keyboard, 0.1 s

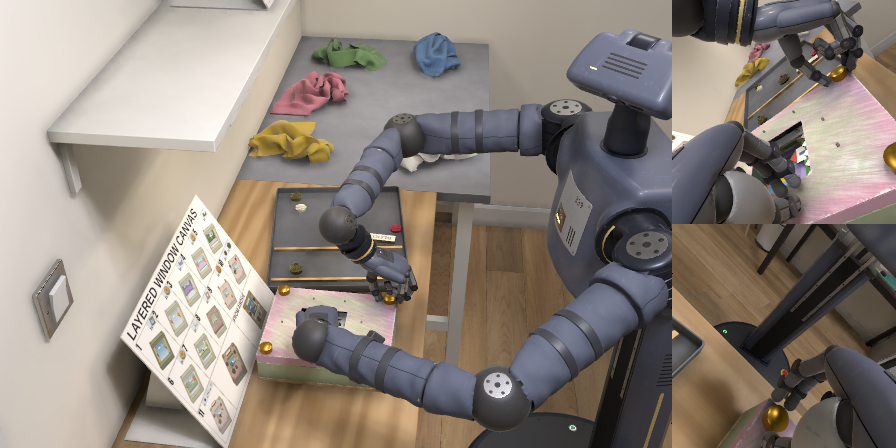R 91 1080 1243, 0 100 0, 100 0 6, 27, tips 15 26 125, 24 68 125, 6 68 125, -10 40 66, -21 39 59. L -35 1079 1098, 0 96 26, -2 26 -96, 2, tips 15 -39 124, 24 -56 125, 6 -56 125, -10 -40 67, -22 -39 60. Base. Camera 1165, -1 59 81, 100 2 0

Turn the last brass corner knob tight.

R> x8 thumb 0 2 0 index 0 -2 0 middle 0 -3 0 L> z18
